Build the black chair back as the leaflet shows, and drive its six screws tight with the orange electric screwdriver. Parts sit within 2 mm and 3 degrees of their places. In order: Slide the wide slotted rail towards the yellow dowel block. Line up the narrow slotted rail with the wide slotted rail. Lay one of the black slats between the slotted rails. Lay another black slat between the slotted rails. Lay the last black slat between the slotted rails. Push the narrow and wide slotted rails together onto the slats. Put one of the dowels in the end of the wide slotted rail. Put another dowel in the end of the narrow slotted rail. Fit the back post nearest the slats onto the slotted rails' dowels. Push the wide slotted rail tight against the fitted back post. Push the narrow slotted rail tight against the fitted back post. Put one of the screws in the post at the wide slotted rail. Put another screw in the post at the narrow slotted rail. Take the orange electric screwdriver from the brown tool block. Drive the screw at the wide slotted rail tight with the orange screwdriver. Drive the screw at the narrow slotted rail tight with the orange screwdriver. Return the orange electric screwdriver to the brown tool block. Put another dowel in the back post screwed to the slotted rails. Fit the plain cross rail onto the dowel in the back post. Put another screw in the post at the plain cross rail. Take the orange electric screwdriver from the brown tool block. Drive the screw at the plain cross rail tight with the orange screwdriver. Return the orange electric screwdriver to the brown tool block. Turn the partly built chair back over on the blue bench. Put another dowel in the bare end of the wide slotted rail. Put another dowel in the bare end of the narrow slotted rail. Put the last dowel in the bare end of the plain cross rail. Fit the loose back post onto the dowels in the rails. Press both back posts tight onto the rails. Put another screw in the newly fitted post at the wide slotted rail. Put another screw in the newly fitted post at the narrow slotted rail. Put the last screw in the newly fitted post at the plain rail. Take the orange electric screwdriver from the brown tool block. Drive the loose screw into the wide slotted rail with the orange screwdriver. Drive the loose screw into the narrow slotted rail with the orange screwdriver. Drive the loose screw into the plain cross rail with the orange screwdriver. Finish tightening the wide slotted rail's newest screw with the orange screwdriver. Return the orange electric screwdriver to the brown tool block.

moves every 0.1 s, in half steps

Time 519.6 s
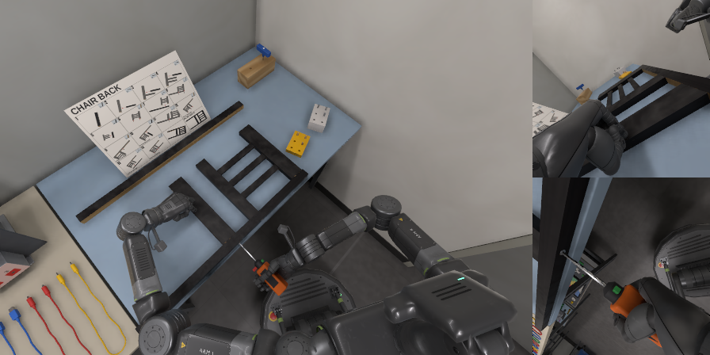C565 R512731263424513437499598521000t517539620i525557622m505545620r488554621l475562609e620704319 L452724323532593519435536433000t521456580i517449625m506457575r490460566l478461560e453687232

R524498484 L503504497
R517500489 L503488497
R510500494 L505468496
R505500496502500499500 L505454496i499498500
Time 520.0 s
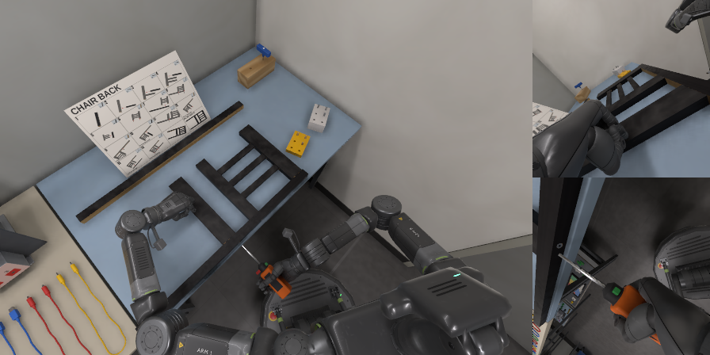C565 R515731261423513437498597523000t517539620i525556622m505545620r488554621l475563609e622706318 L452721323530594517435533432000t521456580i518452625m506457575r490460566l478461560e452686231

L503452497i499499500
L504466499i500499500
R502498499 Li500499500
L502496499i500499500
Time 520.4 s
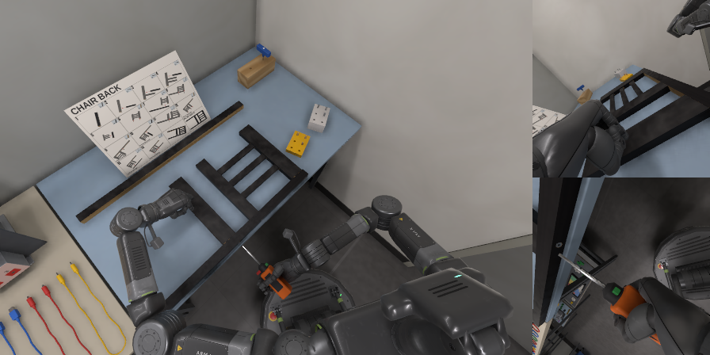C565 R515731261423514437498597523000t517539620i525556622m505545620r488554621l475563609e622705318 L452715322530594517435533432000t521456580i518454624m506457575r490460566l478461560e452683231

Li500499500
Li500499500
Li500499500
hold
R505498496 L504500499i500499500
R506500493 L506500498
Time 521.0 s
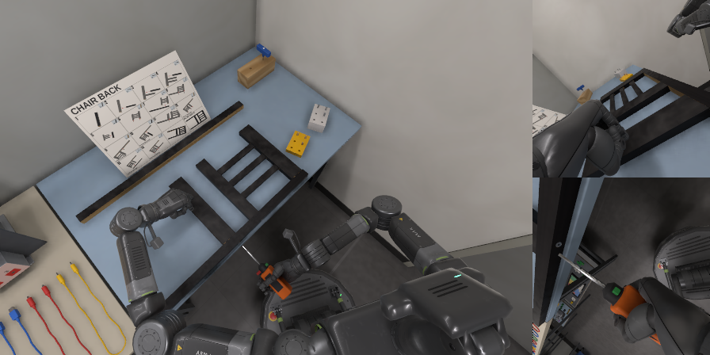C565 R515731260423514437498597523000t517539620i525556622m505545620r488554621l475563609e622705318 L452715322530594517435533432000t521456580i518455624m506457575r490460566l478461560e452683231

hold
Li499497501
Ri494483493m499500500l497496499
Li499498501
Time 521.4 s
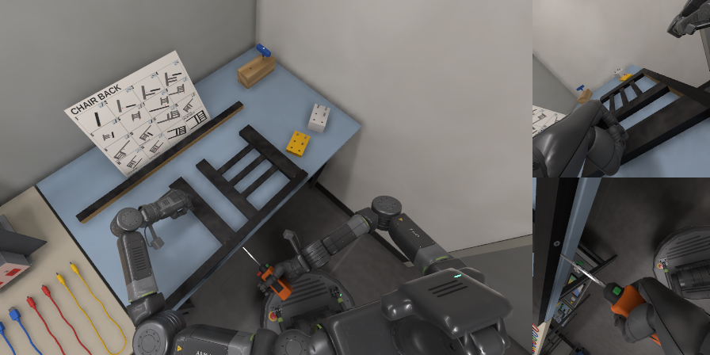C565 R516731260423514437498597523000t516540619i521557622m505545620r488554621l474561609e622706318 L452715322530594517435533432000t521456580i517454624m506457575r490460566l478461560e452684231

R514496492500502496500 L515492500501498504500
R533496480500504494500i501482493m500498499l501498500 L537482500500498511500i500498501
R549488498494510496500 L562470499500496517500e490474465
R560474537486518503500 L584462499498494522500
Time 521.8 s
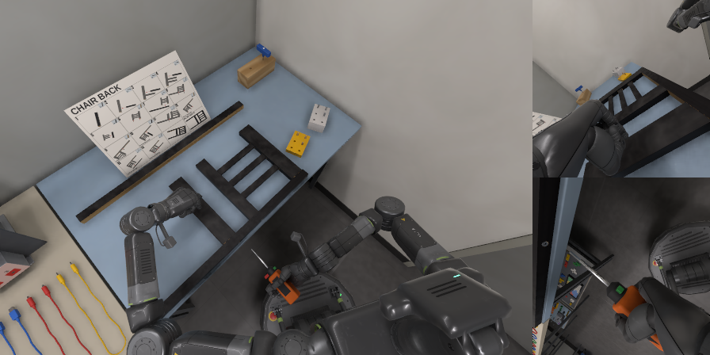C565 R522730260421514441502598520000t515540619i516557621m504545620r488554621l473559609e626707318 L461711322521596517434527430000t521456580i518452624m506457575r490460566l478461560e451681226

R562462568480524510500 L596456498500492526500
R563458576477524511500 L601456501500492528500
R559458578477524511500e612484501 L600458501500494528500
R559458578477524511500t504530484i503481493l499499500e610476495 L597458500500494526500
